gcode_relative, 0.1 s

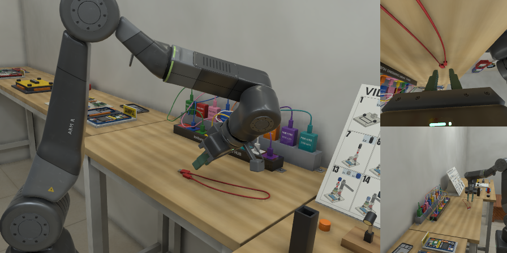R 417 -138 59, -2 68 -73, -100 -7 -4, 27. Base. Camera -130 -672 385, 65 70 -29, 74 -67 4

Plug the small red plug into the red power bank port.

G91 G1 X-1.5 Y-0.3 Z-3.8 A0.8 B0.9 C-0.1 S26.7
